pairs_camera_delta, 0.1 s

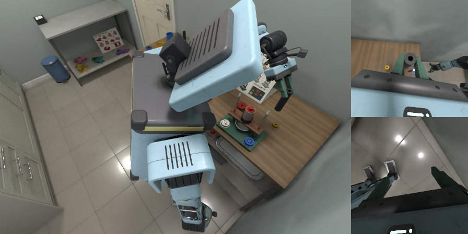R 171 675 1136, 8 59 80, 13 79 -60, 110. L 453 -97 667, 40 90 17, -87 43 -23, 27. Base. Camera 1716, -8 -60 -80

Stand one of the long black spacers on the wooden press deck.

R: position x=+0 y=+0 z=+0 | L: position x=-32 y=-3 z=-13 rotation rx=+0.5 ry=+3.9 rz=+6.4 grip=-5 | base forward=+0 left=+0 turn_left=+0.0
